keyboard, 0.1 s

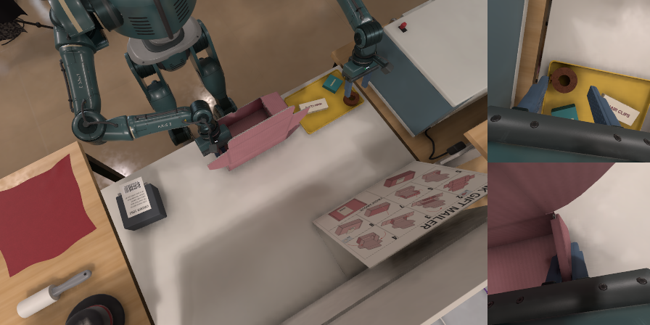R -109 939 314, 24 88 -41, -87 0 -50, 9. L 354 884 550, 12 96 -24, -87 -1 -50, 63. Base. Camera 1826, -4 95 31, 100 4 0

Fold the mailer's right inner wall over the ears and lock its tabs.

R> d1 s11 e1 x9
